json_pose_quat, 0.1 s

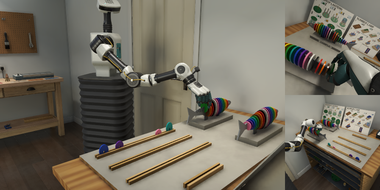R 677 -333 124, 16 17 -97, 80 -59 2, 25, tips 15 19 124, 15 74 125, 6 45 62, -10 42 56, -22 42 51. Base. Camera 653 -1526 439, -25 94 -22, 97 26 -1
{"arm": {"position": [0.677, -0.333, 0.124], "rotation": [0.042, -0.886, -0.449, -0.110], "gripper": 0.025, "thumb": [0.015, 0.019, 0.124], "index": [0.015, 0.074, 0.125], "middle": [0.006, 0.045, 0.062], "ring": [-0.010, 0.042, 0.056], "little": [-0.022, 0.042, 0.051]}, "base": [0.000, 0.000, 0.000]}

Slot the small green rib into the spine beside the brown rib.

{"arm": {"position": [0.676, -0.333, 0.119], "rotation": [0.042, -0.886, -0.449, -0.111], "gripper": 0.010, "thumb": [0.015, 0.031, 0.122], "index": [0.016, 0.062, 0.123], "middle": [0.006, 0.044, 0.063], "ring": [-0.010, 0.042, 0.057]}}
